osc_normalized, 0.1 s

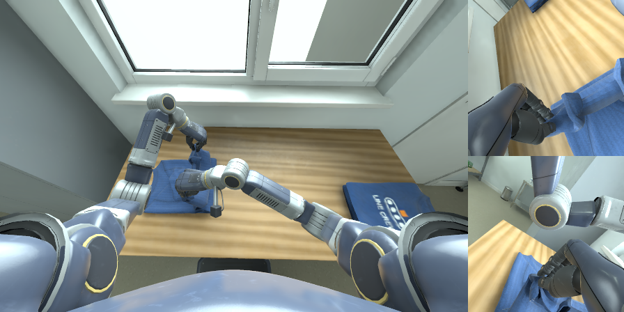R 305 176 975, 0 35 -94, 12 93 35, 0, tips 13 40 125, 21 51 126, 1 51 125, -13 47 122, -28 49 109. L 513 166 971, 0 22 -97, -6 97 22, 1, tips 16 -36 125, 21 -53 126, 1 -51 125, -12 -47 122, -28 -49 109. Base. Head 0 56. Camera 105 1 1518, 56 0 -83, 0 -100 0

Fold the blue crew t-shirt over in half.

[0.000, 0.089, -0.081, 0.040, -0.018, 0.010, 0.99, 0.000, 0.000, 0.000, 0.000, 0.000, 0.000, 0.000, 0.000, 0.000, 0.000, 0.000, 0.000, 0.000, 0.000, 0.000, 0.005, 0.091, -0.078, 0.014, 0.000, -0.008, 1.00, 0.000, 0.000, 0.000, 0.000, 0.000, 0.000, 0.000, 0.000, 0.000, 0.000, 0.000, 0.000, 0.000, 0.000, 0.000, 0.000, 0.000, 0.000, 0.000, 0.000]
